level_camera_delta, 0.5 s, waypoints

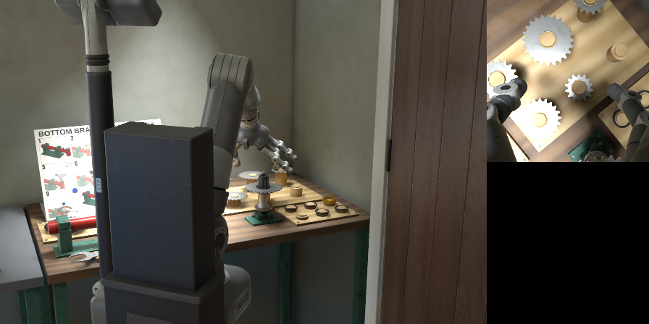R 40 553 1994, 14 88 45, 95 0 -31, 113, tips 0 -69 176, 30 125 157, 0 67 178, -30 124 157. Base. Camera 683, 0 26 96, 100 1 0

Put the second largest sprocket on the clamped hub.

R489531595530487490499t500500500i500499501m500501500r500500500 B500500500
